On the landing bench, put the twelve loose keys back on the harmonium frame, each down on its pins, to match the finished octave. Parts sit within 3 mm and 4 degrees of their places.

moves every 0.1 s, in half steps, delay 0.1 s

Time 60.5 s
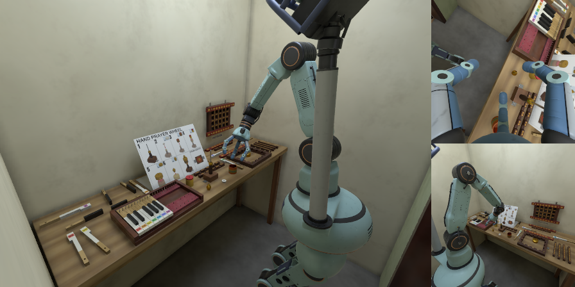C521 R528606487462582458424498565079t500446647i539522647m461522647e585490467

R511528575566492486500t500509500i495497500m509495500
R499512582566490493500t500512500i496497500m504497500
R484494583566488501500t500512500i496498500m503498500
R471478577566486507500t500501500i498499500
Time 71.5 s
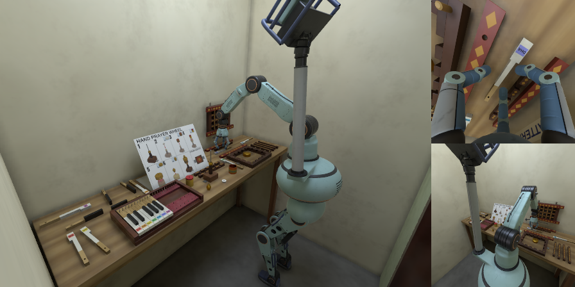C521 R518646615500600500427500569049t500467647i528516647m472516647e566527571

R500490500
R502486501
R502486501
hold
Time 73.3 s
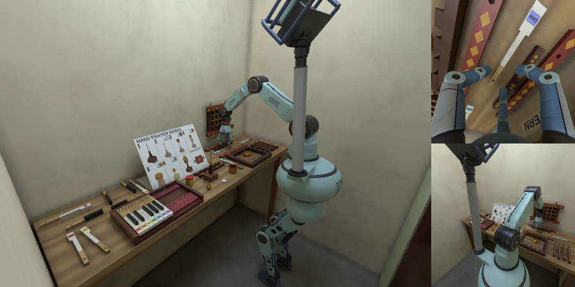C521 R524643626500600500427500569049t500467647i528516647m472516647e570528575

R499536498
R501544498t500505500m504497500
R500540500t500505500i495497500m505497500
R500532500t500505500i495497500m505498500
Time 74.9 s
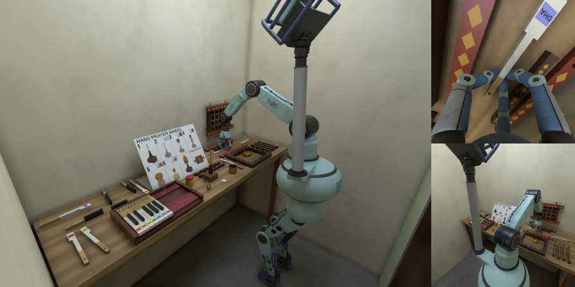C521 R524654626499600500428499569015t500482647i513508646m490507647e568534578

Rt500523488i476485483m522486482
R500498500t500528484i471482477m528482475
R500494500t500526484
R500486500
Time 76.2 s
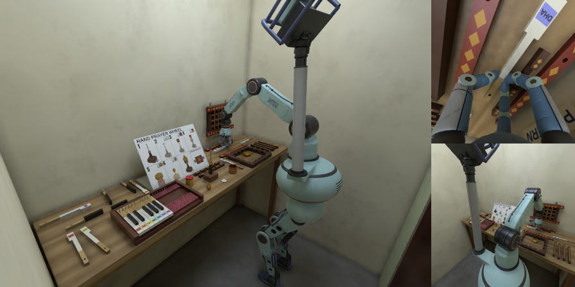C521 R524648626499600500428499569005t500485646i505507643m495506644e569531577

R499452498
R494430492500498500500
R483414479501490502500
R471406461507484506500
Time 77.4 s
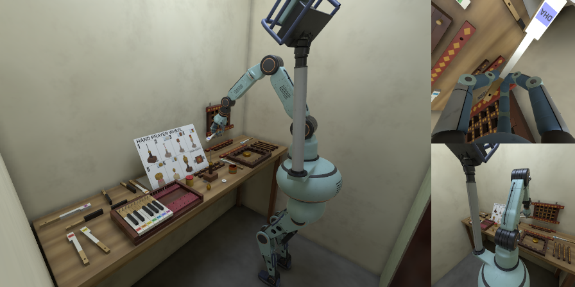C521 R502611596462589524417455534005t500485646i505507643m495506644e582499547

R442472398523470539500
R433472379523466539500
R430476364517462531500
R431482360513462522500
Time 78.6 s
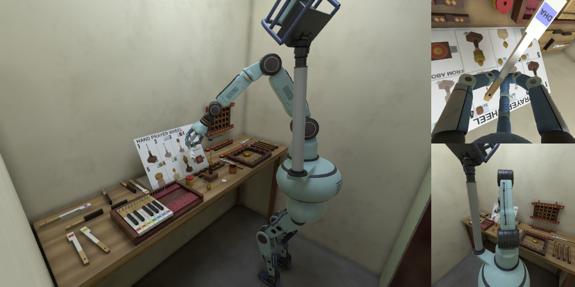C521 R468604520441580497426444463005t500485646i505507643m495506644e571500524

R475514421507476458500
R477518424509476459500
R478522428510478463500
R478526426510478463500
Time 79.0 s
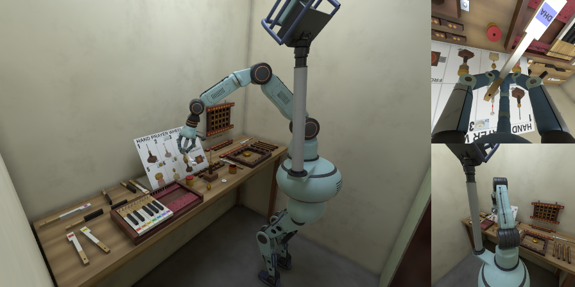C521 R463608499473596494422475443005t500485646i505507643m495506644e557511516

R482532427508480469500
R483542429509482473500
R486562436507482481500
R489582446504484486500
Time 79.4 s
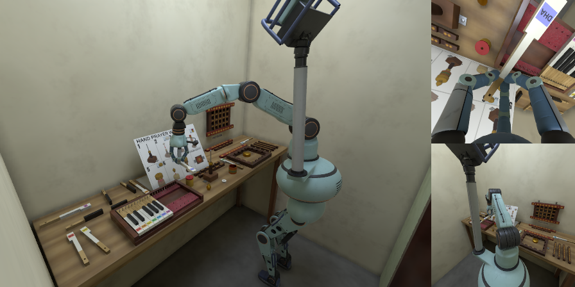C521 R460615483498600499428498431005t500485646i505507643m495506644e543533504

R495586465502490494500
R497576487501496498500
R499554496498498499500
R499534498
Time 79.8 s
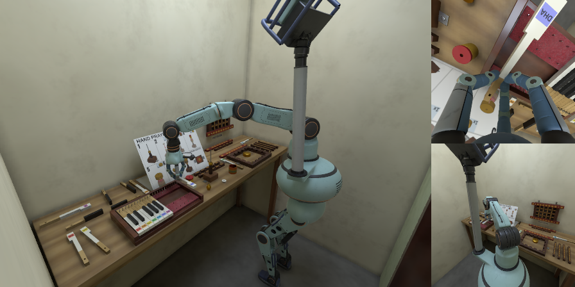C521 R458633475505600501434504425005t500485646i505507643m495506644e536551497

R500514500499500502500
hold
hold
hold
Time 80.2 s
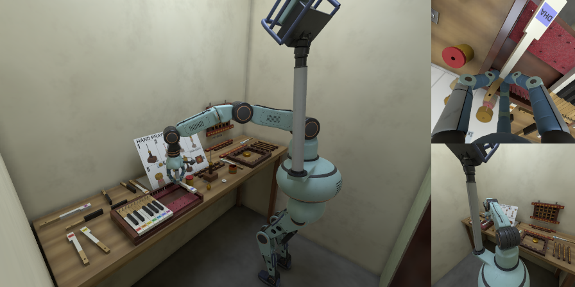C521 R458637474505600500435503424005t500485646i505507643m495506644e536553497

hold
R499502487499500502500
R502506476499502504500
R501508480
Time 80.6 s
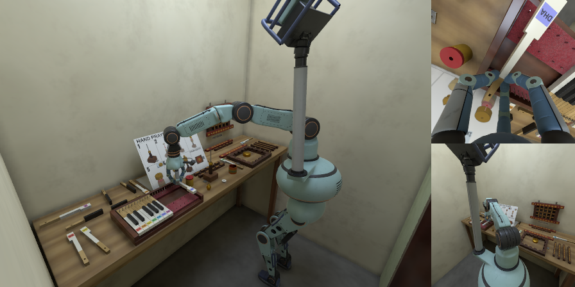C521 R458637473504600500434503425005t500485646i505507643m495506644e536553497

R501506490
R501504496
hold
R500502500
hold
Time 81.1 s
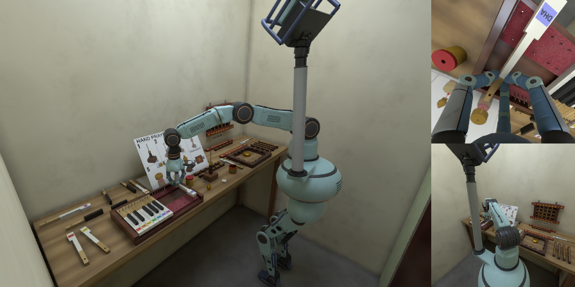C521 R459639470503600500434502425005t500485646i505507643m495506644e536553495

hold
hold
hold
R502502501498500499500
R502506501
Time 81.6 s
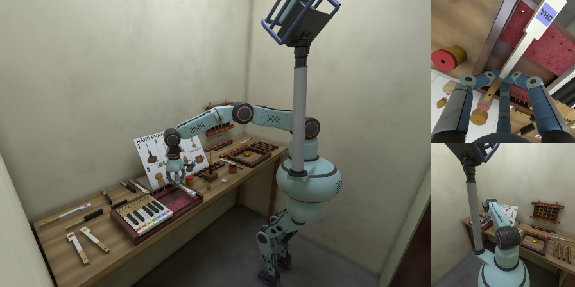C521 R459639470503600500434502425005t500485646i505507643m495506644e536553496

R500508500
R500510500
R500510500
R500512500
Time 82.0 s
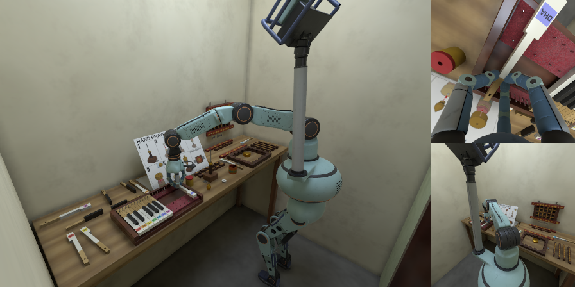C521 R459641470503600499434501425005t500485646i505507643m495506644e536553496

R500512500
R500510500
R500508500
R500510500
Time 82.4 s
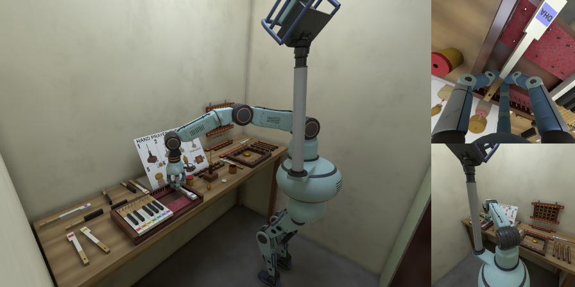C521 R459643470503600499434501425005t500485646i505507643m495506644e536555496

R500510500
R500508500
R500506500
R500504500
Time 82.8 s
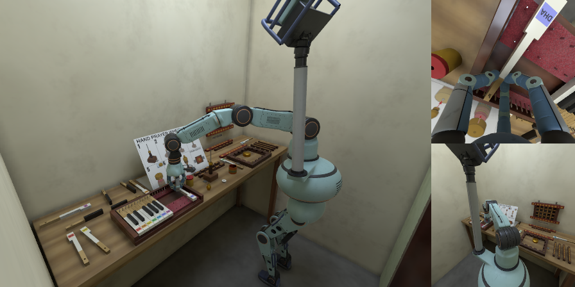C521 R459645470503600499434501425005t500485646i505507643m495506644e536556496

hold
hold
Rt500519489i482487485m520486484
R500498500t500507497i493495496m507495496
Rt500499500i501500500m499500500
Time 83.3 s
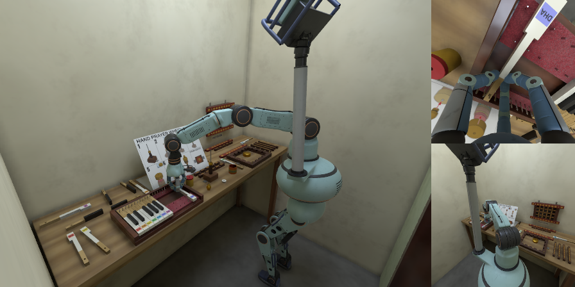C521 R459645470503600499434501425005t500485646i505507643m495507644e535556496

Rt500497500i503502500m497502500
R500498500t500496500i504502500m496502500
R500496500t500483500i516508502m482508501
R500494500t500483500i520508502m479509501
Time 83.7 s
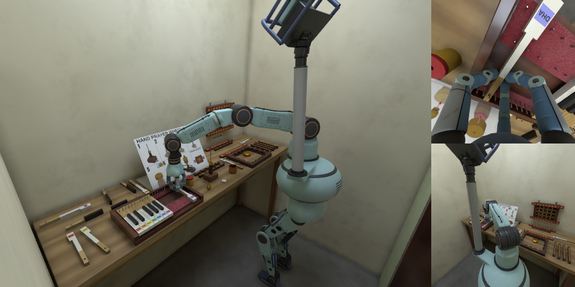C521 R459645470503600499434501425014t500480646i509509644m491509645e536556496

R500492500t500489500m483507501
R500486500t500498500i509503501
R500482500i504501501m494501501
R500484500
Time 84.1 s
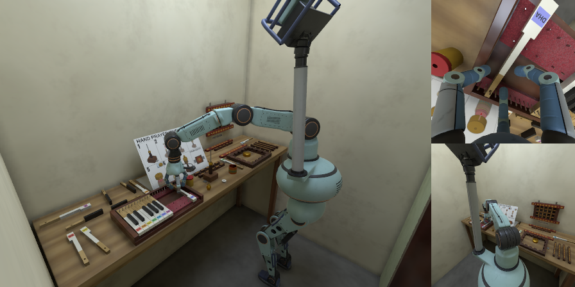C521 R459643470503600499434501425048t500467647i527516646m473516646e536555496

R500488500m499500500
hold
hold
hold
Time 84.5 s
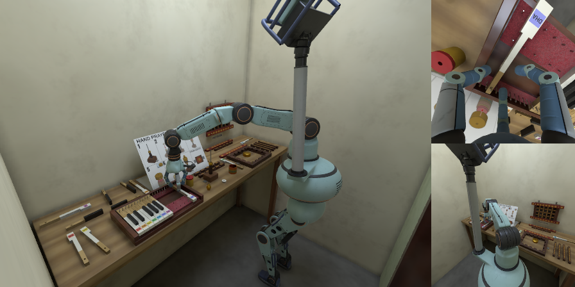C521 R459640470503600499434501425049t500467647i528516647m472516646e536554496

R500486500
R500468500
R501442504500502500500
R505418512499508502500
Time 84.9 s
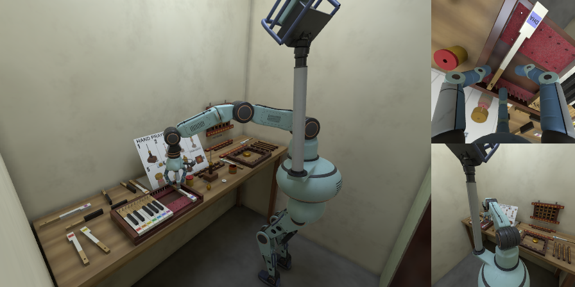C521 R459636470503600499434501425049t500467647i528516647m472516646e537552496

R515404529499520504500
R527404548498532506500
R533416562495542511500
R537438570492548516500
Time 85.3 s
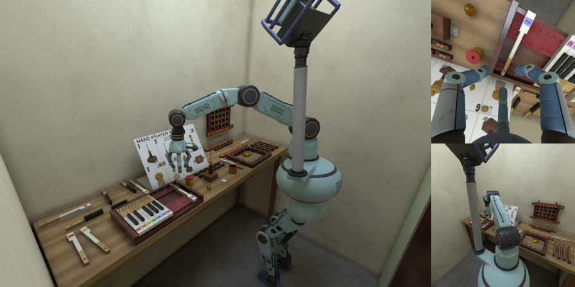C521 R462615478498600497421497439049t500467647i528516647m472516646e543534501

R538454576491552520500
R539460581488556524500
R538468582485558527500
R537474586484558529500
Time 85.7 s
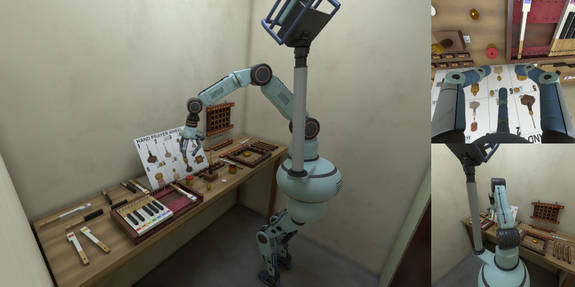C521 R470605495479598493405478476049t500467647i528516647m472516646e558510513

R538478591482558530500
R538480593482558530500
R537484595482556530500
R537486596481556532500
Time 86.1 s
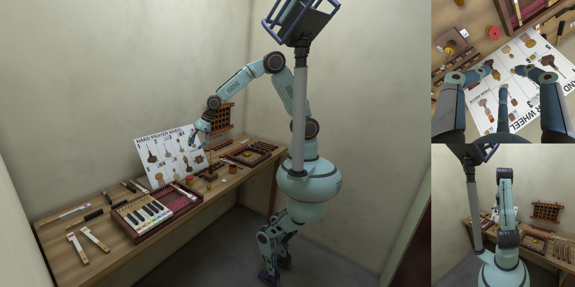C521 R477600516454589494413456523049t500467647i528516647m472516646e575497523

R538486601481556532500
R537488603482554530500
R539490603483552526500
R542492606483550525500
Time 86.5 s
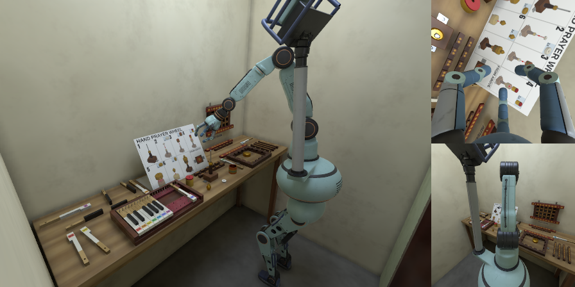C521 R485597538434575506443446562049t500467647i528516647m472516646e588491528

R544494607484548523500
R545496605484546521500
R549498606485546519500
R551498604485546517500
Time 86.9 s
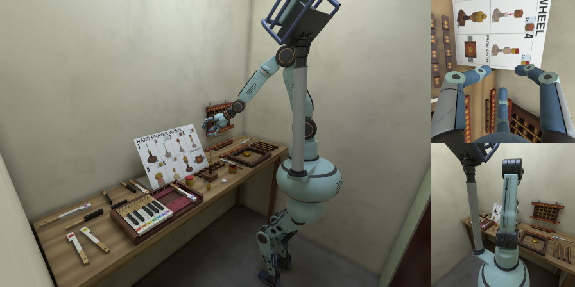C521 R493595559427566519474448581049t500467647i528516647m472516646e594489532

R552500602484546512500
R554502601483544510500
R556504602481546508500
R558504600481546508500
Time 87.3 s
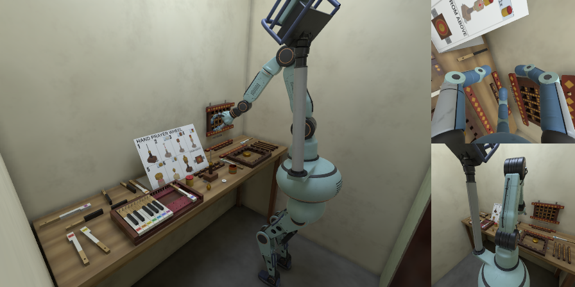C521 R507595584431562537513460591049t500467647i528516647m472516646e597489535

R561506599480546505500
R563508597479546503500
R564508593477546500500
R566510594473548499500
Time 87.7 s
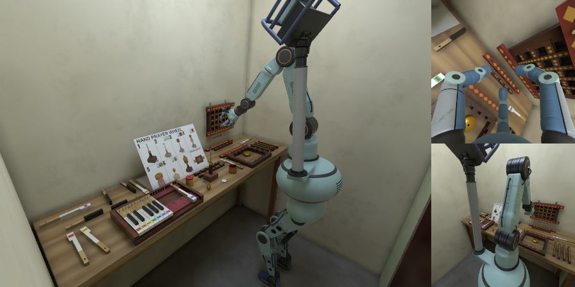C521 R520597606442566548544476586049t500467647i528516647m472516646e599489539

R569512592471548499500
R569512591471550499500
R570512587469550498500
R570514587468550498500
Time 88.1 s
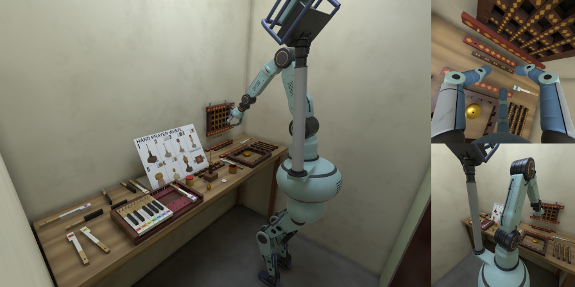C521 R535600625461577550573493568049t500467647i528516647m472516646e599491544

R571516585466550497500
R573518585464554497500
R568520580466556497500
R567524577466556497500
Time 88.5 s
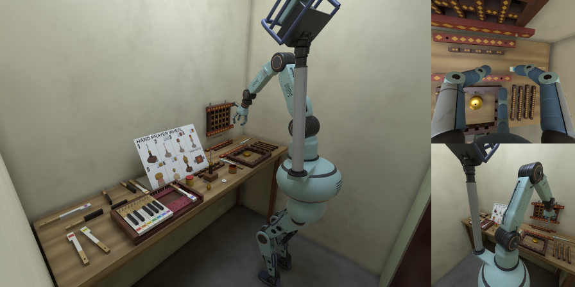C521 R551604643479590538593507535049t500467647i528516647m472516646e598495556

R565526577466558497500
R562530578466558495500
R557534575470556496500
R557540575472556497500
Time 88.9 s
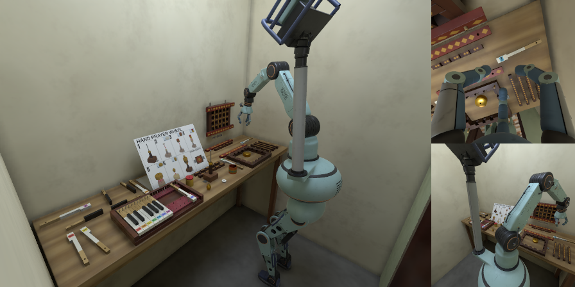C521 R565610660493598519599509490049t500467647i528516647m472516646e597507573

R553548574478554498500
R547560572482552497500
R541578565486546496500
R531594554492536498500
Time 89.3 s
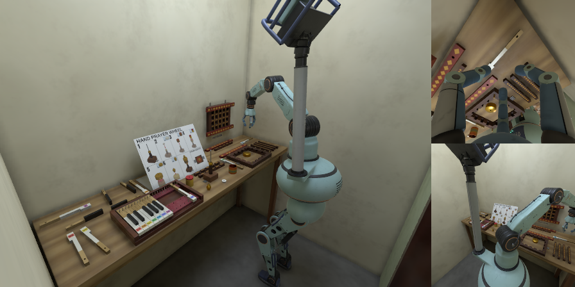C521 R577622675499600502587502451049t500467647i528516647m472516646e599528593

R521598537498524499500
R510588517502512501500
R503562505
R500540500
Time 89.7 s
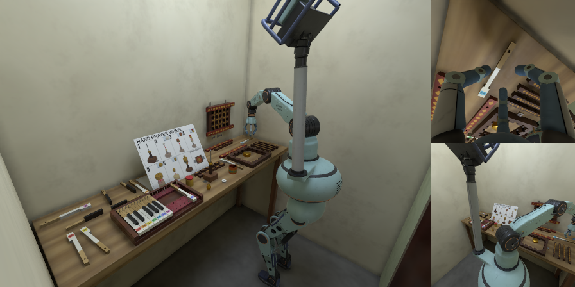C521 R581642681500600499578500438049t500467647i528516647m472516646e600548603

R498520499
R500506500500500500500
R500500500
hold
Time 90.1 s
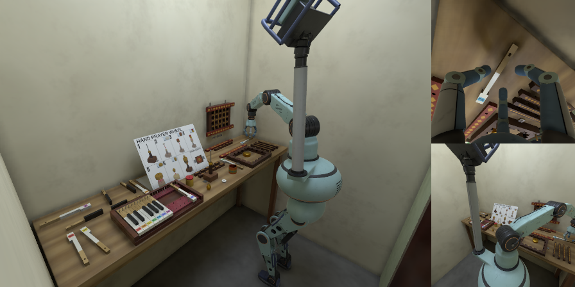C521 R581646682500600500578500438049t500467647i528516647m472516646e600551604

hold
hold
R495512497t500505500i495498500m503498501
R491524494501502498500
R491530496t500505500i495497500m504498500
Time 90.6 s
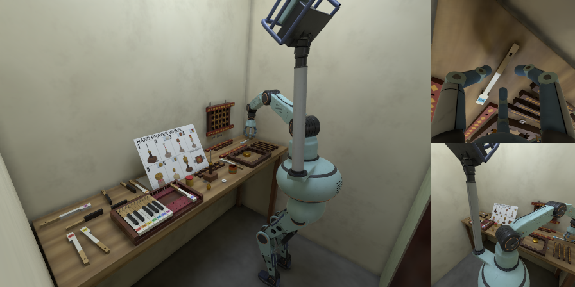C521 R580648681500600500578500437046t500470647i526515647m473516647e600551604

R495528497t500505500i496497500m505497500
R498522499t500505500i496497500m505497500
R500514500t500505500i495497500m505497500
Rt500505500i495497500m505497500
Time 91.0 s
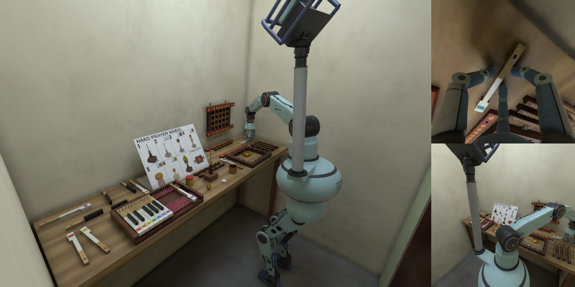C521 R579653680501600500578500437035t500475647i522512647m477513647e599554604

Rt500505500i495497500m505497500
Rt500505500i495497500m505497500
Rt500505500i495497500m505497500
Rt500505500i495497500m505497500
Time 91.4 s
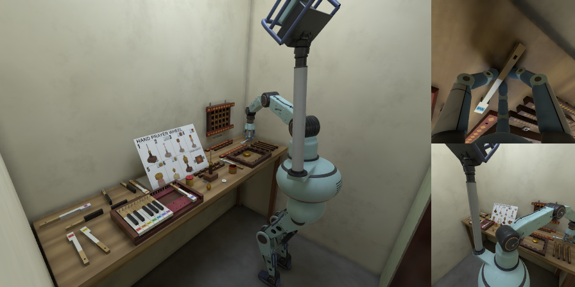C521 R579653680500600500578500437021t500482647i515509647m483509647e599555604

Rt500501500i497498500m505497500
Ri500500499m506497499
Rt500500499m506496499
Rm506496499
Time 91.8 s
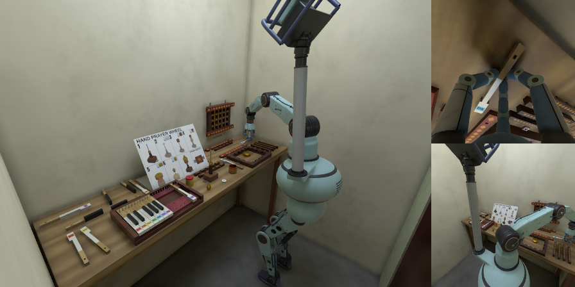C521 R579653680500600500578500437015t500482647i513508647m488508647e599555604

Rm505496499
Rt500502499i500499500m502498499
Rt500512495i488492494m512491492
Rt500522489i476486484m523485482
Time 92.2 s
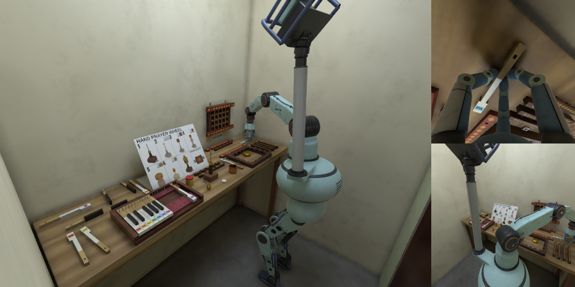C521 R579653680500600500578500437013t500482647i513508646m492506647e599555604

R500496500t500528484i471483477m529481474
R500486500t500527483i478485481m524481477
R500478500i476484479m526481475
R500476500t500526484
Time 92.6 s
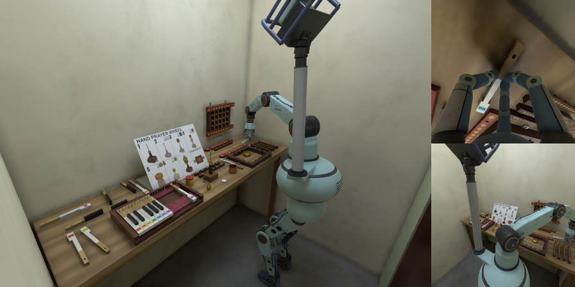C521 R579651680500600500578500437005t500484646i507506643m497506645e599554604

R500480500
R500488500
hold
hold
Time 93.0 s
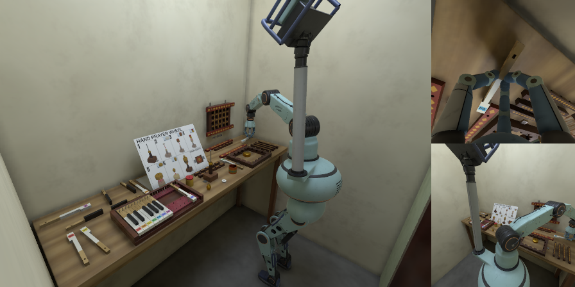C521 R579648680500600500578500437005t500484646i507506643m497506645e599551603

R500488500
R500470500
R495446497500498500500
R486424490502496501500
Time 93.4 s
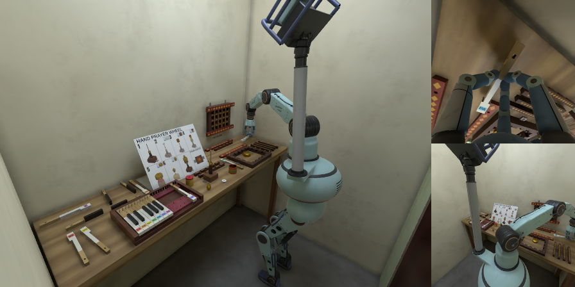C521 R579644680500600500578500437005t500484646i507506643m497506645e599549603

R466412472506492502500
R448412455510488503500
R431424440515484504500
R425444433521482506500
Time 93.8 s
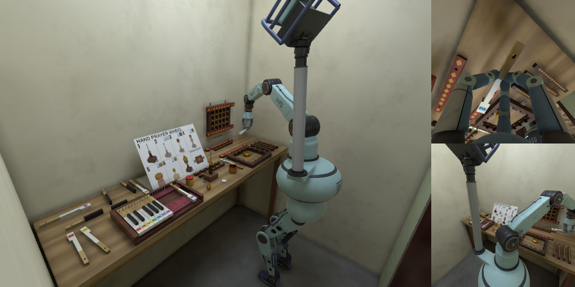C521 R570625673499600506582505443005t500484646i507506643m497506645e596533595

R422456428527482509500
R422462426528480511500
R421468421529480516500
R419472417530480518500
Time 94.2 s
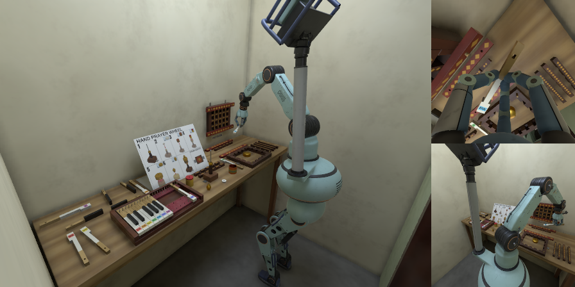C521 R553616658489596526588521458005t500484646i507506643m497506645e592513577

R421476415528480518500
R423478416528478520500
R423480414527478524500
R423480414525478523500
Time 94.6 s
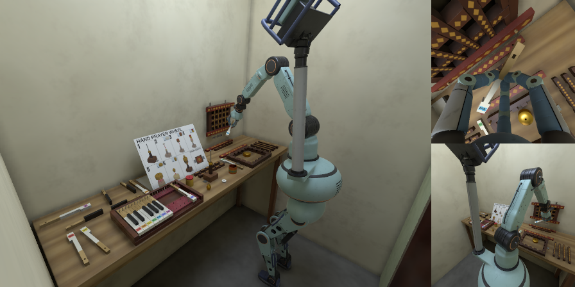C521 R535610639470585544589542479005t500484646i507506643m497506645e591501561

R424480410521478524500
R422482405517480523500
R421484401513478522500
R424486397511476521500
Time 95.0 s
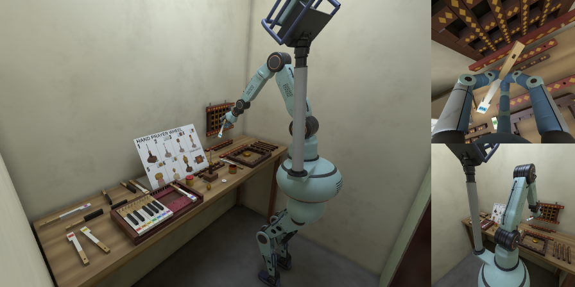C521 R518605620450571550582558500005t500484646i507506643m497506645e591496550

R427488398507476520500
R430488397504476518500
R434490398498476514500
R437492394497476510500
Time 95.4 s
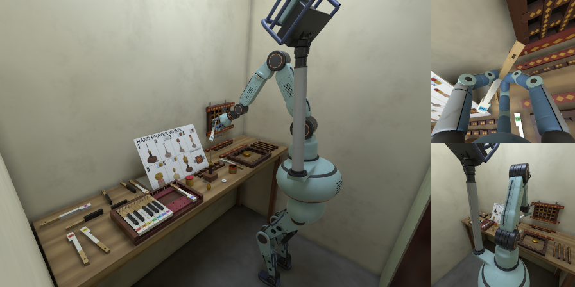C521 R503602597433560543572568517005t500484646i507506643m497506645e588494544

R439494393495476505500
R440496391491476502500
R445498393490476497500
R446502389490476491500
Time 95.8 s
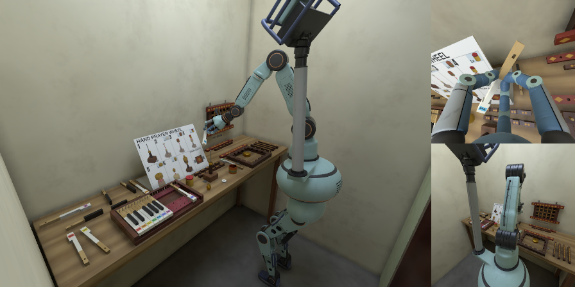C521 R489601573425560528566571526005t500484646i507506643m497506645e586494538

R448502389491476487500
R451504388490476483500
R453506388492476477500
R454508391493478473500
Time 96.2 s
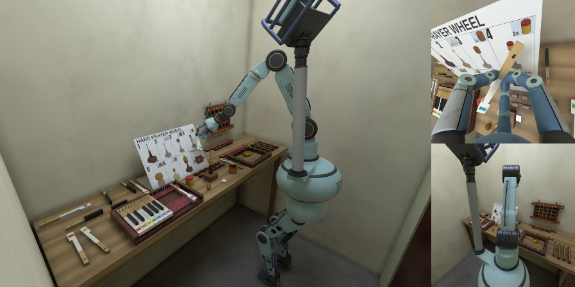C521 R479601547428569511568565533005t500485646i507506643m497506645e582494533

R457510389496478470500
R458512386496478468500
R460514384499480465500
R463516389501480465500
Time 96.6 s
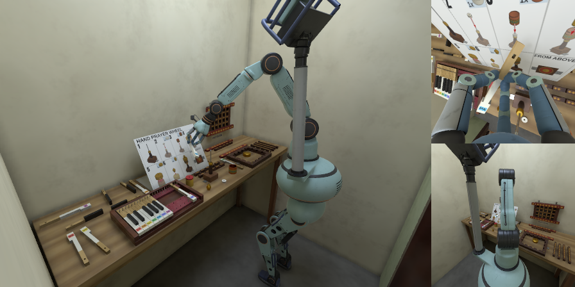C521 R470604523446584498576550543005t500485646i507506643m497506645e574498527

R464518393503480466500
R464520393505480464500
R469524397507482467500
R471530397508484469500
